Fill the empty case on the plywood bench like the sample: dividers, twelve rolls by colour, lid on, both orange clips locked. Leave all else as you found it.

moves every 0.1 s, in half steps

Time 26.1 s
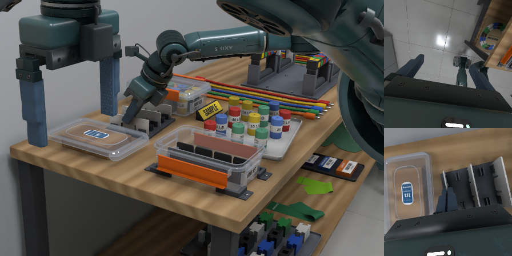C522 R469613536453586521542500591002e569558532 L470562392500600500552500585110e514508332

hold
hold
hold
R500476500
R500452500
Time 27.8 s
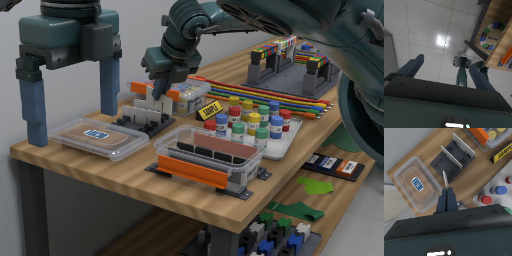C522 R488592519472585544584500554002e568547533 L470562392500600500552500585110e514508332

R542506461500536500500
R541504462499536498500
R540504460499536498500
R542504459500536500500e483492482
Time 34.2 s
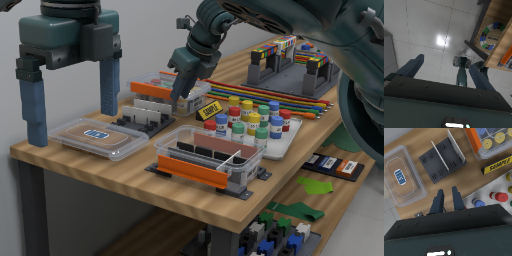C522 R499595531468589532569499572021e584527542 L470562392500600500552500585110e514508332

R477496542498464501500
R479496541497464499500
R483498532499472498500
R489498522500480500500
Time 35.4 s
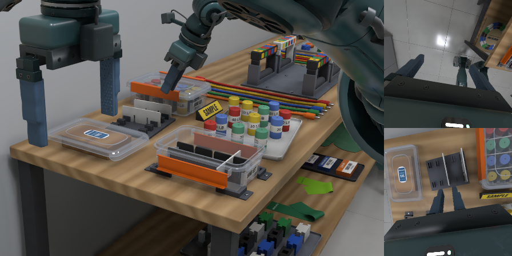C522 R491595543459590518541500591021e586532545 L470562392500600500552500585110e514508332

R436542533505500509500
R432544535505500509500
R446548527504500507500
R466550516503500505500
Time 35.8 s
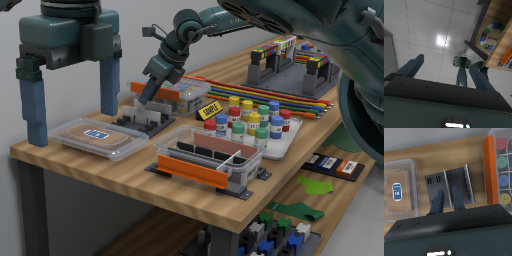C522 R478605549455587521541500591021e576540539 L470562392500600500552500585110e514508332

R481542508
R495534503
R500520500501500502500
hold
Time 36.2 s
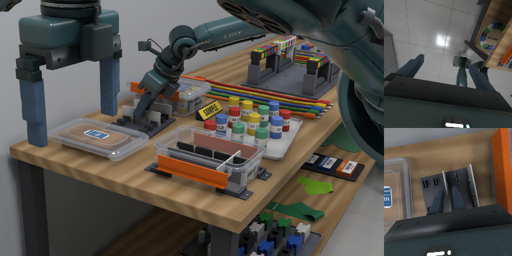C522 R475613550453586521541500591021e574545538 L470562392500600500552500585110e514508332

hold
R500500500500500500479
hold
hold
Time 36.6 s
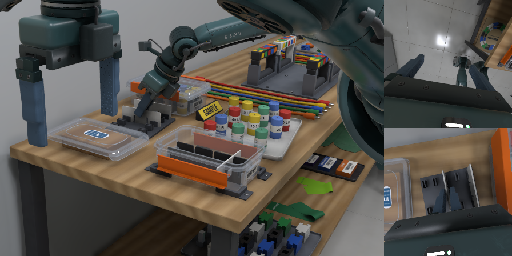C522 R475613550453586522541499591011e574545538 L470562392500600500552500585110e514508332

hold
hold
hold
R500478500
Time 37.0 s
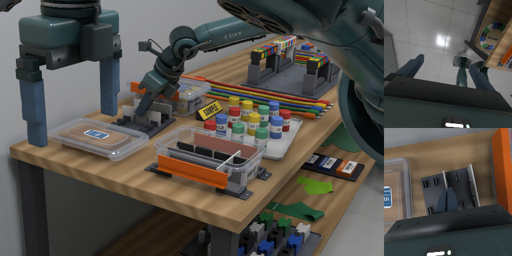C522 R475613550453586521541500591002e574545538 L470562392500600500552500585110e514508332

R500452500
R500426500
R503416496500504500500e508450502
R511424483500514500500
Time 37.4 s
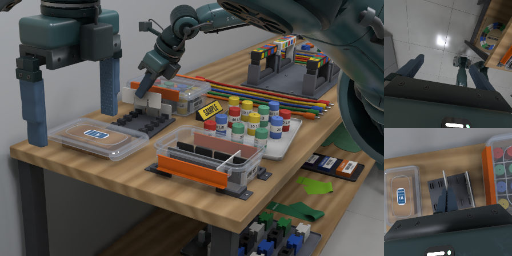C522 R476599550453586522542500591002e576537539 L470562392500600500552500585110e514508332

R519444469499526498500
R524470460499534498500
R528490455500536500500
R531502456500536500500
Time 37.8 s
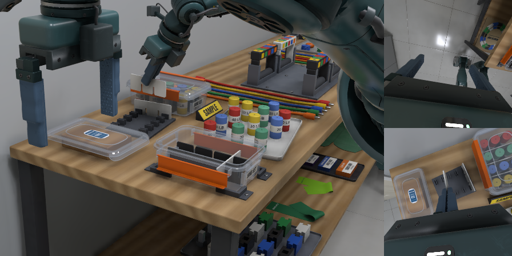C522 R481591542459586532562500579002e576529537 L470562392500600500552500585110e514508332

R529504457500536500500
R528504455500536500500
R529504457500536500500
R531504456499538498500
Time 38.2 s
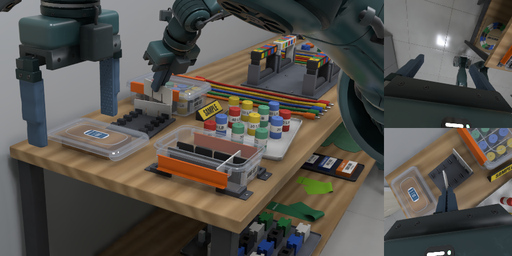C522 R486591534468585541578500562002e573526534 L470562392500600500552500585110e514508332

R531504456499538498500
R530504454498536501500
R530504454498536501500
R530504454500536500500e477490471
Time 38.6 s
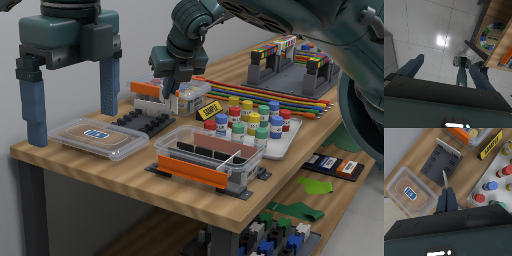C522 R494592523481586548594501535002e569524529 L470562392500600500552500585110e514508332

R530504454499536498500
R531504453499536498500
R531504453500536500500
R530504454500536500500
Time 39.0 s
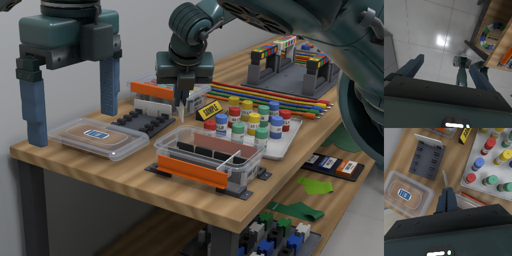C522 R501593513495586551600501509002e564523523 L470562392500600500552500585110e514508332

R529504452499536498500
R530504451499536498500
R531502453500536500500
R531502453500536500500
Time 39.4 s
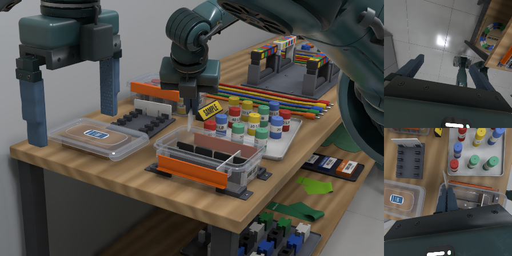C522 R507594502509586551598500482002e560524518 L470562392500600500552500585110e514508332

R530504451500536500500
R529504452500536500500
R528504455500534500500
R523502462499528498500
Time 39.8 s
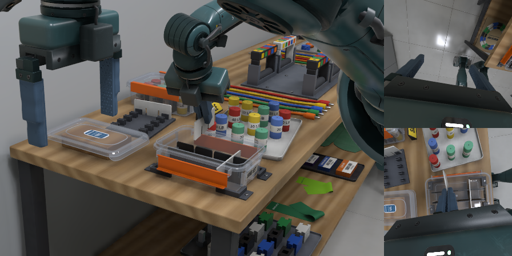C522 R514595492522586547590501457002e557526514 L470562392500600500552500585110e514508332

R517502473499520498500
R508502486500510500500
hold
R500500500
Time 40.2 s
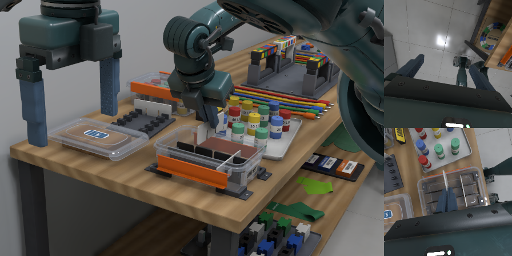C522 R516595489526586544586500448002e556527512 L470562392500600500552500585110e514508332

R500500500500500500500
R500504500
R499524498
R499544498
R499544498
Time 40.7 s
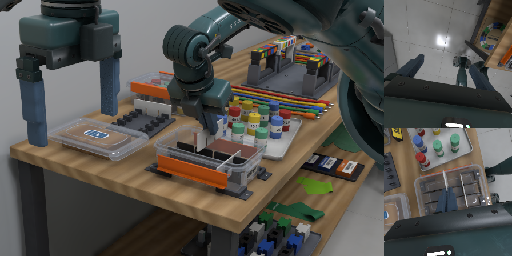C522 R516600488526586544586500448002e555530512 L470562392500600500552500585110e514508332

R500534500
R498530501501500502500
R500530500
R500528500
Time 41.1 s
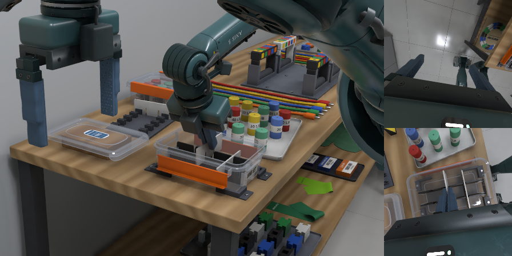C522 R516607488526586545586501448002e554534511 L470562392500600500552500585110e514508332

R500526500
R500516500
R500506500
hold
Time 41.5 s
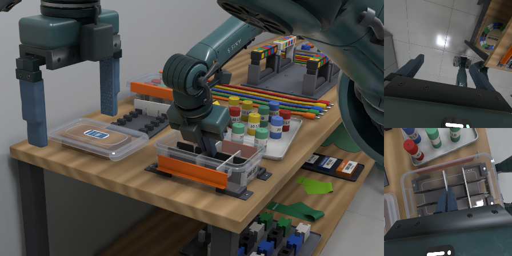C522 R516611488526586545586501448002e553536511 L470562392500600500552500585110e514508332

hold
R500510500
R500518500500500500510
R500516500
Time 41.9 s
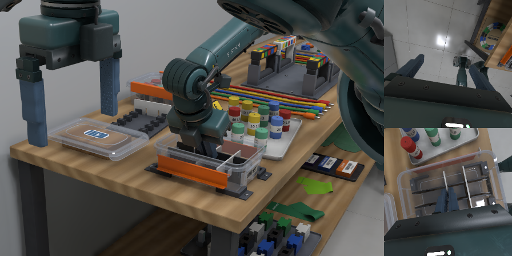C522 R516613488526586545586501448005e553537511 L470562392500600500552500585110e514508332

hold
hold
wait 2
R500468500
R499436503
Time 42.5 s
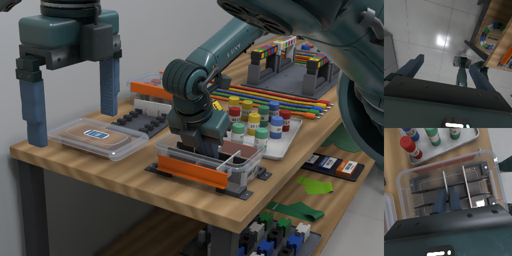C522 R516611488526586545586501448012e553536511 L470562392500600500552500585110e514508332

R495426516499490498500
R492436532497478499500
R491462546497470499500
R488484552499466498503
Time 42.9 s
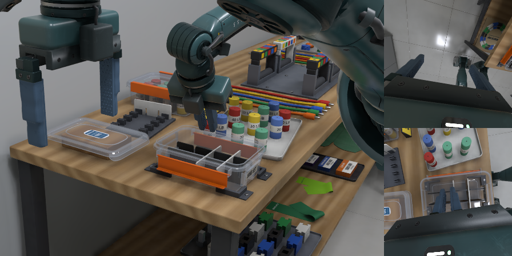C522 R515598494520586547592500461012e558528516 L470562392500600500552500585110e514508332

R486496553499464498500
R488498552498462501500e526482531
R488498552498462501500
R488496552497464499500
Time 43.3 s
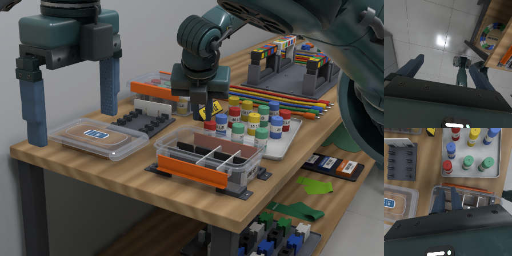C522 R512597506507587550599499488015e563524523 L470562392500600500552500585110e514508332

R488498552497464499500
R488498552497464499503
R488496552497462499500
R485496552498462501500
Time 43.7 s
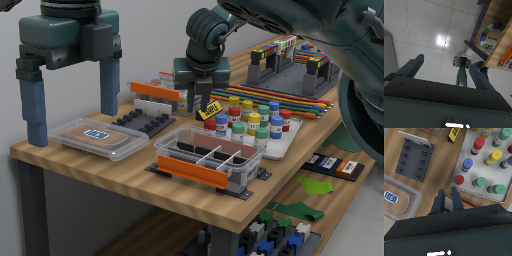C522 R509597517494588548599498515018e571523531 L470562392500600500552500585110e514508332

R487498551498464501500
R487498551499464498500
R487496551499464498500
R488496550498464501500
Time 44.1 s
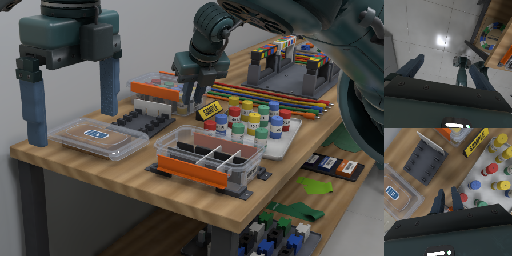C522 R506596528482588544591498542018e579524538 L470562392500600500552500585110e514508332

R489498551498464501500
R488498550497464499503
R487498548497464499500
R488496550498462501500
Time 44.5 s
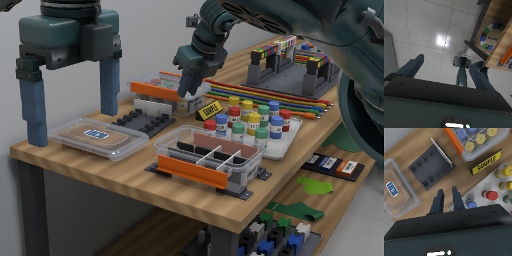C522 R503595539472589535576499565021e587526544 L470562392500600500552500585110e514508332

R488496550498462501500
R488496550499464498500
R489496547499464498500
R491496546498464501500
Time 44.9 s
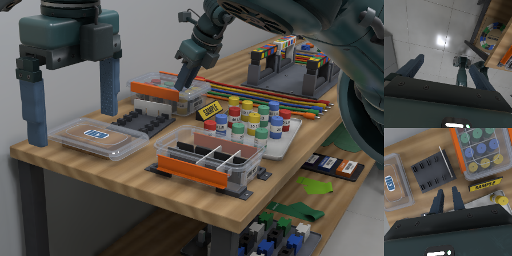C522 R501595550464590525556499583021e593529548 L470562392500600500552500585110e514508332

R493498538498470501500
R494498526500480500500
R496500514500490500500
hold
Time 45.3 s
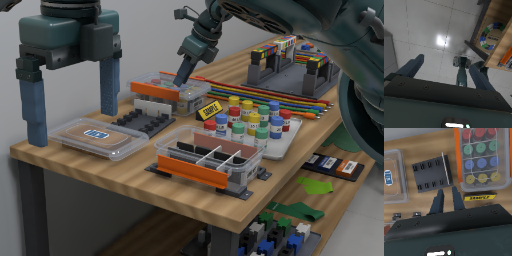C522 R499594556460590518542500591021e595531549 L470562392500600500552500585110e514508332

hold
hold
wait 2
R499500498
R498500496
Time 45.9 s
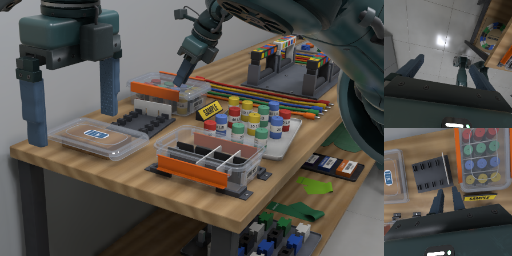C522 R499594556460590518542500591021e595532549 L470562392500600500552500585110e514508332

hold
hold
hold
R475516513501500502500
R450532525503500505500
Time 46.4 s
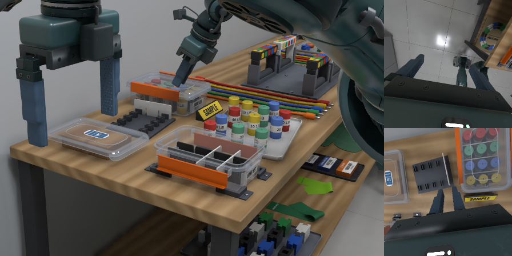C522 R499595556460590518542500591021e594532548 L470562392500600500552500585110e514508332

R433544532505500509500e440530478
R430546534506500511500
R445548528505500509500
R467550518503500505500
